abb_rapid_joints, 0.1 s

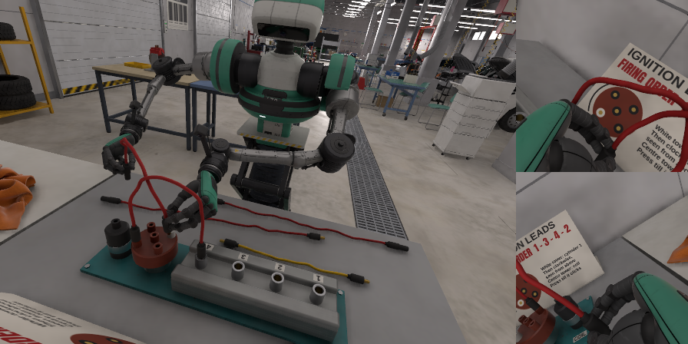R joints -51 74 27 114 46 4 97, 468 -336 140, 47 78 -40, 86 -52 0, 13, tips 16 33 124, 24 61 125, 6 61 124, -10 43 56, -22 42 51. L joints 61 9 -77 81 -13 -75 157, 635 -77 165, 74 -51 -44, -57 -82 -1, 8, tips 16 -36 124, 24 -57 125, 6 -62 126, -10 -43 56, -22 -42 51. Torso joints 284. Base. Camera 988 176 523, -86 -19 -48, -28 95 11
T_ROB_R: MoveAbsJ [-50.9,73.6,26.5,114.4,45.6,4.1,96.8], vmax, fine, tool0;
T_ROB_R: g_MoveTo 12.7;
T_ROB_R: Set_thumb [15.6,33.4,124.1];
T_ROB_R: Set_index [23.9,61.1,125.2];
T_ROB_R: Set_middle [6.3,61.0,124.5];
T_ROB_R: Set_ring [-10.4,42.8,56.0];
T_ROB_R: Set_little [-21.9,41.8,50.8];
T_ROB_L: MoveAbsJ [61.1,8.6,-77.3,81.0,-12.8,-74.9,156.8], vmax, fine, tool0;
T_ROB_L: g_MoveTo 8.2;
T_ROB_L: Set_thumb [15.5,-36.2,123.9];
T_ROB_L: Set_index [23.6,-57.1,124.9];
T_ROB_L: Set_middle [6.0,-61.6,126.1];
T_ROB_L: Set_ring [-10.4,-43.0,55.6];
T_ROB_L: Set_little [-22.0,-42.0,50.8];
Set_torso [284.4];
Set_base [0.0,0.0,0.0];

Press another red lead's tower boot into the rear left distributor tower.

T_ROB_R: MoveAbsJ [-50.9,73.7,26.5,114.4,45.6,4.2,96.9], vmax, fine, tool0;
T_ROB_R: g_MoveTo 0.0;
T_ROB_R: Set_thumb [18.6,61.2,112.5];
T_ROB_R: Set_index [21.1,46.2,120.2];
T_ROB_R: Set_middle [5.0,48.2,118.5];
T_ROB_R: Set_ring [-10.1,42.5,56.0];
T_ROB_R: Set_little [-21.2,41.0,51.6];
T_ROB_L: g_MoveTo 0.0;
T_ROB_L: Set_thumb [16.6,-46.6,120.7];
T_ROB_L: Set_index [22.7,-53.1,123.9];
T_ROB_L: Set_middle [6.3,-52.7,123.2];
T_ROB_L: Set_ring [-10.2,-42.4,55.9];
T_ROB_L: Set_little [-21.4,-41.3,51.1];
Set_base [0.1,0.1,0.0];
